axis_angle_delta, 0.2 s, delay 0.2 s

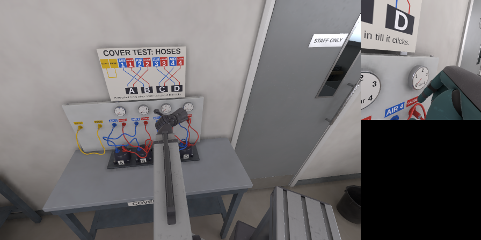R 350 -630 1154, 34 -59 -73, -46 -78 41, 13, tips 15 24 122, 15 70 122, 7 36 87, -8 31 77, -19 32 71. Base. Head -64 35. Camera -9 90 1696, 35 -74 -58, -90 -43 0

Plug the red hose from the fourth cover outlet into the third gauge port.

position: -1.9 -1.2 -1.2; rotation: -0.03 0.96 0.28 16.3; gripper: 1.3; thumb: 0.0 0.0 0.0; index: 0.0 0.1 0.1; middle: 0.0 0.0 0.0; ring: 0.0 0.0 0.0; little: 0.1 0.0 0.0
